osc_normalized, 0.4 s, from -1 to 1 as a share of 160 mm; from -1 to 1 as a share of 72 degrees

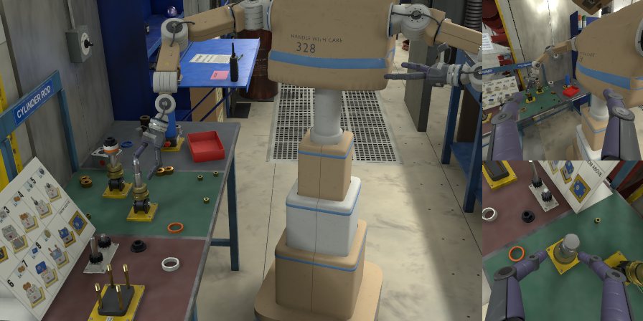R 529 -496 156, 50 -19 -84, -34 -94 1, 49, tips 0 -34 145, 0 32 146. L 281 257 484, -22 -97 -7, -97 23 -6, 126, tips 0 75 146, 0 -74 147. Base. Camera 1911 380 1013, -83 -32 -46, -34 94 -3

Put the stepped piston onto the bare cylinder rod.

[-0.236, 0.297, 0.426, 0.007, 0.016, 0.157, 0.14, 0.000, -0.004, 0.004, 0.000, -0.005, 0.001, -0.002, -0.001, 0.001, 0.000, 0.000, 0.000, -1.00, 0.000, 0.000, 0.000, 0.000, 0.000, 0.000, 0.000, 0.000, 0.000]
